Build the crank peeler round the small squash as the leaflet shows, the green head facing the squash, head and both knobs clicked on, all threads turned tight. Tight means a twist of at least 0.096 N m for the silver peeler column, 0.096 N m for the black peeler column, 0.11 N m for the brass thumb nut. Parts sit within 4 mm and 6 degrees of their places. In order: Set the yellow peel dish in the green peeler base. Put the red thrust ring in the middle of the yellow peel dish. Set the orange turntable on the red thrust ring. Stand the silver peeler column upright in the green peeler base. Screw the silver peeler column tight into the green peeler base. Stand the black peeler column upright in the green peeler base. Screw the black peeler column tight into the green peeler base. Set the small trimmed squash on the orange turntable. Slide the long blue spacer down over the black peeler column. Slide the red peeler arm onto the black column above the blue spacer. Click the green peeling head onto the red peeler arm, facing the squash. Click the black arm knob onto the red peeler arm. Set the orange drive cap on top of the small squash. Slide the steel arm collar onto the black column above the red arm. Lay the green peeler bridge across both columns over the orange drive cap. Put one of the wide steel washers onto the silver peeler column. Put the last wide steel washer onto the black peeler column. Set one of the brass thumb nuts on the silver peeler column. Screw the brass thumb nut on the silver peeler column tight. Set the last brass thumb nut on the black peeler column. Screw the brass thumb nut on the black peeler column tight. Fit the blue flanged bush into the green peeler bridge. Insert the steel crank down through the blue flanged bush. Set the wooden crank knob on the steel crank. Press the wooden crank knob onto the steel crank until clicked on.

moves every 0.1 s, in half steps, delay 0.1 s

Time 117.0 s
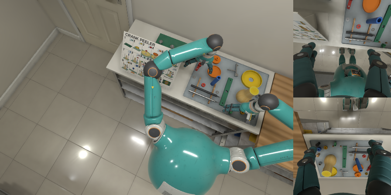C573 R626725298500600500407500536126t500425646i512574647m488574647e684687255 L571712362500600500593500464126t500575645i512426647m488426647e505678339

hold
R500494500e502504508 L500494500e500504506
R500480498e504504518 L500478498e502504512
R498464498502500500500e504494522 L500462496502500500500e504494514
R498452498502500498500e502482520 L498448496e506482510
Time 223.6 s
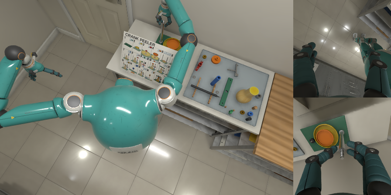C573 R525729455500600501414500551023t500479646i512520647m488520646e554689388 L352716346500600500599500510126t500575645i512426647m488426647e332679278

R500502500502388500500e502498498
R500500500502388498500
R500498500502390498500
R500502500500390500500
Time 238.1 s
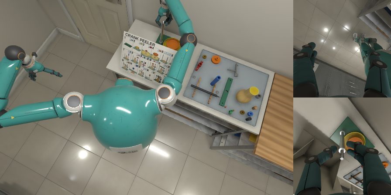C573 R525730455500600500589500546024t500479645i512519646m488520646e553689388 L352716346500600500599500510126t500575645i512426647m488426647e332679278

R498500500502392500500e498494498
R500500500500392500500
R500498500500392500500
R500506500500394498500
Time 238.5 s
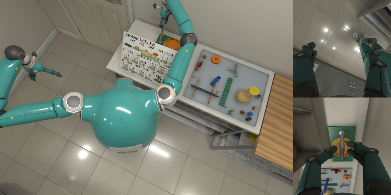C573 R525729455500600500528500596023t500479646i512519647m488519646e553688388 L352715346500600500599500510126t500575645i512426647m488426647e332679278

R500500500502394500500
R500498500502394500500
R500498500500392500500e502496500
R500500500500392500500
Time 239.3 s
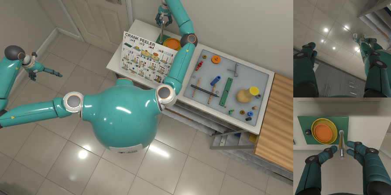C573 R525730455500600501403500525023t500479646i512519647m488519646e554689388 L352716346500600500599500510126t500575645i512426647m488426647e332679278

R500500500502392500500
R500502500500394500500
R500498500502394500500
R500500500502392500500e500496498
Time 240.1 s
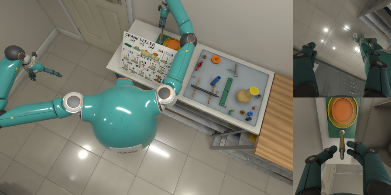C573 R525730455499600500476499403023t500479646i512519647m488519646e553689388 L352716346500600500599500510126t500575645i512426647m488426647e332679278

hold
hold
Rt500505500i500495500m500496500
hold
Rt500505500i500495500m500496500
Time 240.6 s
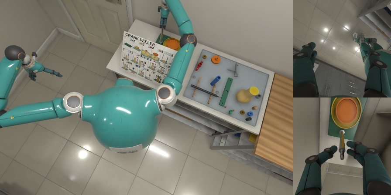C573 R525730455499600500485500401022t500480646i512518647m488519646e553689388 L352716346500600500599500510126t500575645i512426647m488426647e332679278

Rt500505500i500495500m500496500
Rt500505500i500495500m500496500
Rt500500499i500495500m500496500
Rt500499499i500495500m500496500
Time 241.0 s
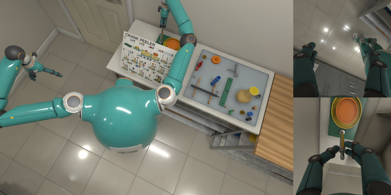C573 R525730455499600500485500401011t500485646i512512647m488514646e553689388 L352716346500600500599500510126t500575645i512426647m488426647e332679278

Ri500498500m500496500
Ri500500499m500496500
Rm500496500
Ri500501500m500495500
Rt500510496i500491497m500493497
Rt500519492i500485494m500488494
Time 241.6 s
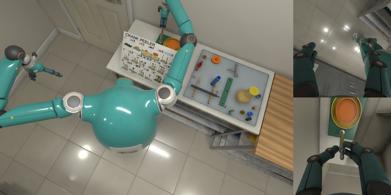C573 R525730455499600500485499401009t500483645i512510646m488508647e553689388 L352716346500600500599500510126t500575645i512426647m488426647e332679278

Rt500520490i500483492m500486492
R500498500500524500500t500519491i500484493
R500498500500566500500
R500498500500594500500m500488494e504494498
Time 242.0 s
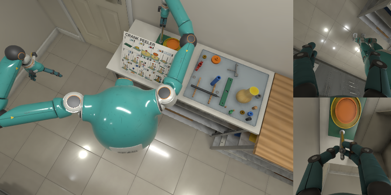C573 R525730455499600500478499402003t500487644i512508646m488506645e553690388 L352716346500600500599500510126t500575645i512426647m488426647e332679278

R500498500500604500500
R500498500500608500500
R500498500498606500500t500521489i500483492m500486493
R500498498498606500500t500518491i500485493m500488494
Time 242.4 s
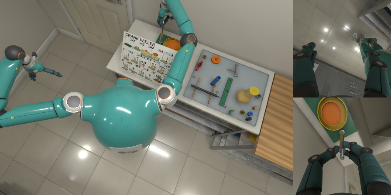C573 R525730455500600501418500443003t500487644i512507646m488506645e554689388 L352716346500600500599500510126t500575645i512426647m488426647e332679278

R500498498500606500500
R500498500500608500500e502494498
R500498500500608500500
R500498500500608500500t500521489i500483491m500486493
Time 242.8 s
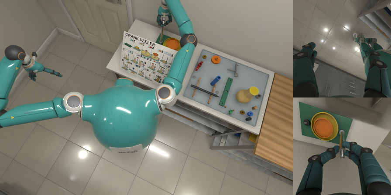C573 R525730455500600500402500520003t500487644i512507646m488506645e554689388 L352716346500600500599500510126t500575645i512426647m488426647e332679278

R500498500500608502500t500518491i500485493m500488494
R498498500498606502500t500520490i500484492
R498498500498606500500t500518491i500485493e496494500
R498498500500608500500
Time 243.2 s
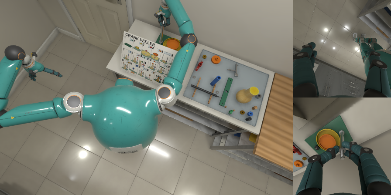C573 R525730455500600500446500584003t500487644i512507646m488506645e554690388 L352716346500600500599500510126t500575645i512426647m488426647e332679278

R500498500500608500500
R500498500498608500500t500520490i500484492m500487494
R498498500498608500500t500519491i500484493m500488494
R500498500500606500500t500518491i500485493e500494498
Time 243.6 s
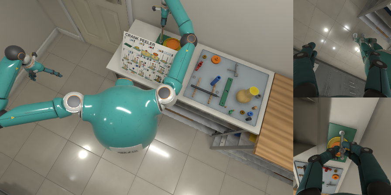C573 R525730455501600500523500597003t500487644i512507646m488506645e553689388 L352716346500600500599500510126t500575645i512426647m488426647e332679278

R500498502500606500500t500520490i500484492m500487494
R500498502500606500500t500519491i500485493m500488494
R500500502500606500500t500521489i500483492m500486493
R500500500500608502500t500524487i500482490m500484491
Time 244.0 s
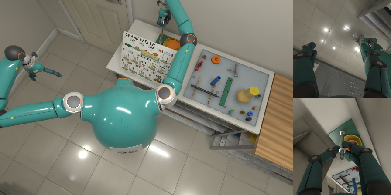C573 R525730455501600500586500551003t500487644i512507646m488506645e553689388 L352716346500600500599500510126t500575645i512426647m488426647e332679278

R500498500498608502500t500526485i500480489m500481490e500494498
R500500500500458498500i500481490
Rm500479489
Ri500482490
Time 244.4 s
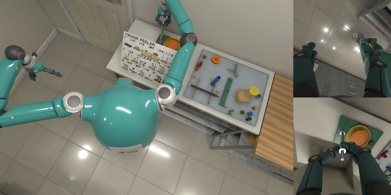C573 R525730455500600500600500509002t500487644i512504645m488508646e553688388 L352716346500600500599500510126t500575645i512426647m488426647e332679278

R502500500
hold
Rt500514494i500490495m500490495
Rt500501500i500500501m500500501
Rt500499500i500501500m500502500
Rt500498500i500502500m500503500
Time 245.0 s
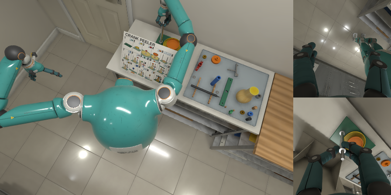C573 R525730455501600500595499532004t500486645i512506646m488508646e553689388 L352716346500600500599500510126t500575645i512426647m488426647e332679278

Rt500497499i500504499m500504499
Rt500492500i500514500m500511500
Rt500488500i500519500m500515500
Rt500491501i500516501m500512501
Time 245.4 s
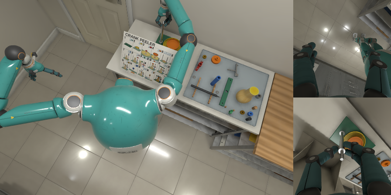C573 R525731455501600500595499532023t500478645i512517646m488518646e553689388 L352716346500600500599500510126t500575645i512426647m488426647e332679278

Rt500498501i500507501m500506501
Ri500501501
hold
Rm500499500
R500488500i500499500
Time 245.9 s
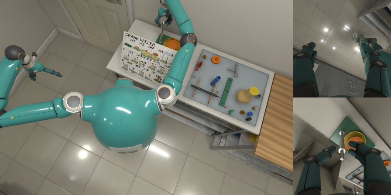C573 R525731455501600500595499532031t500476646i512524647m488524647e553689388 L352716346500600500599500510126t500575645i512426647m488426647e332679278

R500466500
R498444500
R498430500
R500430498
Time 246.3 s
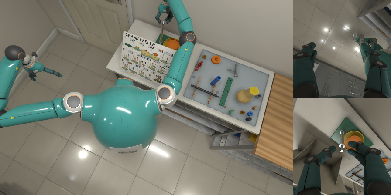C573 R525722455501600500595499532030t500476646i512523647m488523647e551685388 L352716346500600500599500510126t500575645i512426647m488426647e332679278

R500440500
R500456500
R500470500
R502484500
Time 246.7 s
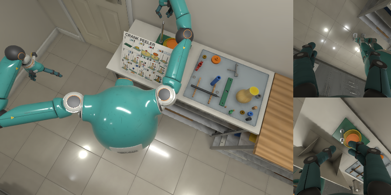C573 R525710455501600500595499532030t500476646i512523647m488523647e546679389 L352716346500600500599500510126t500575645i512426647m488426647e332679278

R500494500
hold
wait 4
R500502502
hold
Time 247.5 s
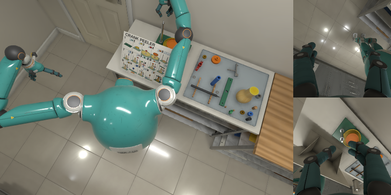C573 R525709455501600500595499532030t500476646i512523647m488523647e545677389 L352716346500600500599500510126t500575645i512426647m488426647e332679278

R500502500
hold
hold
hold
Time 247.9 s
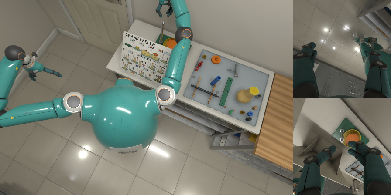C573 R525709455501600500595499532030t500476646i512523647m488523647e545678389 L352716346500600500599500510126t500575645i512426647m488426647e332679278

B500504500
B501512501
B502520501
B502526501
B503530502
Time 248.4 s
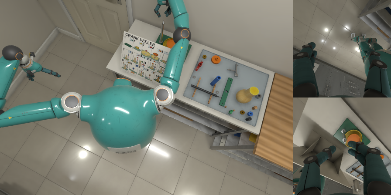C573 R521709455500600500595500532030t500476646i512523647m488523647e540678389 L348715346500600500599500510126t500575645i512426647m488426647e327679278

B503531502
B502529502
B502524501
B502518501
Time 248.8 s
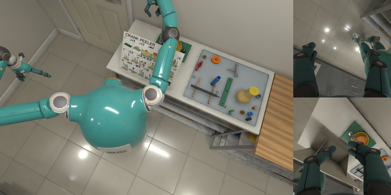C573 R506709455501600500595499533030t500476646i512523647m488523647e526678389 L334716345500600500599500511126t500575645i512426647m488426647e314679277

B501510501
hold
hold
hold
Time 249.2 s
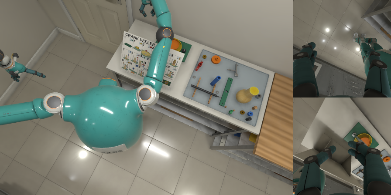C573 R500709455501600500594499533030t500476646i512523647m488523647e521678389 L328716345501600500599500511126t500575645i512426647m488426647e309679276

hold
hold
hold
hold
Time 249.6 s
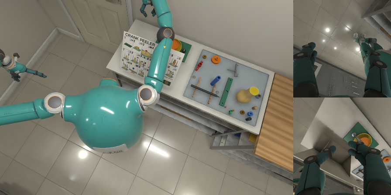C573 R501709455501600500594499533030t500476646i512523647m488523647e521678389 L329716345500600500599500511126t500575645i512426647m488426647e309679276

hold
R512498488500506500500
R526494474498514500500e544490482
R546490458496522500500e566476466
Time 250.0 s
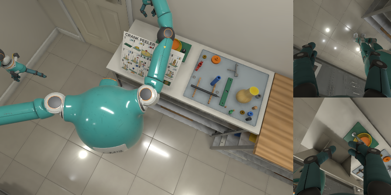C573 R501709454501600500595499531030t500476646i512523647m488523647e523678388 L329716345500600500599500511126t500575645i512426647m488426647e309679276

R558488444496530500500e578468454
R566488434494534500500e580470444
R570484430494536500500e578480440
R572488430494538500500e572490444
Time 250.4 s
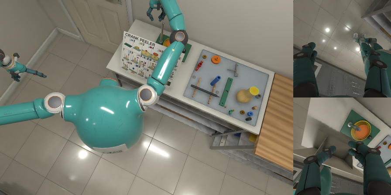C573 R515706441501600497600499507030t500476646i512523647m488523647e543671376 L329715345500600500599500511126t500575645i512426647m488426647e309679276

R572488432494538500500e566496444
R572484432494536502500e560496442
R570488430494536502500
R570488430494536502500
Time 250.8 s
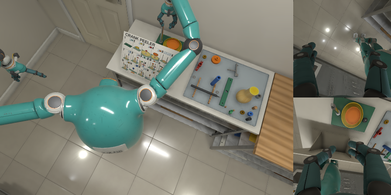C573 R531703426499600493598500479030t500476646i512523647m488523647e557671362 L329716345500600500599500511126t500575645i512426647m488426647e309679276

R570492432494536502500
R568500436494536502500
R568506436494536502500
R568512436494538502500
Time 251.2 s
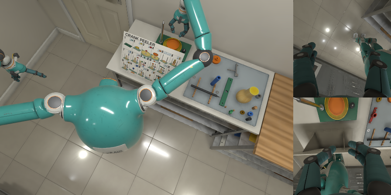C573 R544702413495599491590500456030t500476646i512523647m488523647e565672351 L329716345500600500599500511126t500575645i512426647m488426647e309679276

R566518436494538504500
R564526438496536504500
R562532440496536504500
R560538442496536504500
